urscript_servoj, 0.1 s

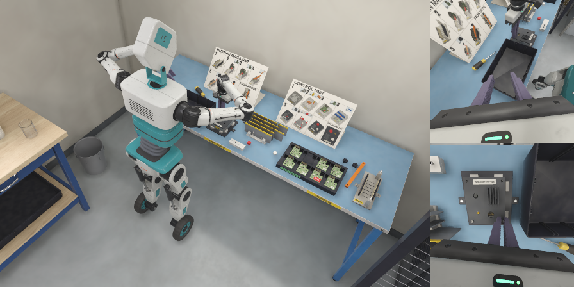R joints 78 38 -83 100 -100 91 -112, 465 -162 58, 0 0 -100, 13 99 0, 8. L joints 67 70 -41 139 -82 79 13, 366 159 251, 33 -47 -82, -82 -57 0, 48. Torso joints 404. Base. Camera -896 -994 1505, 57 36 -74, 57 -82 4
servoj([1.3569, 0.6591, -1.4526, 1.7366, -1.7420, 1.5831, -1.9494]) # right
rq_move(239) # right
servoj([1.1778, 1.2236, -0.7185, 2.4219, -1.4238, 1.3840, 0.2273]) # left
rq_move(160) # left
set_torso([0.404])
set_base([0.000, 0.000, 0.0000])

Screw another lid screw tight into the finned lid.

servoj([1.3433, 0.6577, -1.4345, 1.7337, -1.7516, 1.5951, -1.4743]) # right
rq_move(255) # right
